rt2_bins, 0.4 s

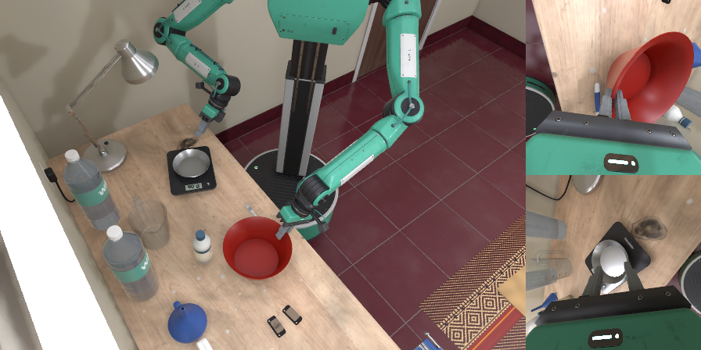R 388 -357 143, 38 -44 -82, -88 11 -47, 40. L 731 -2 86, 29 -36 -89, 55 -69 46, 7. Camera 1359 -6 1189, -61 -7 -79, -16 99 4

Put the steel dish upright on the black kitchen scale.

0 128 128 128 128 128 128 162 128 128 120 128 128 128 255
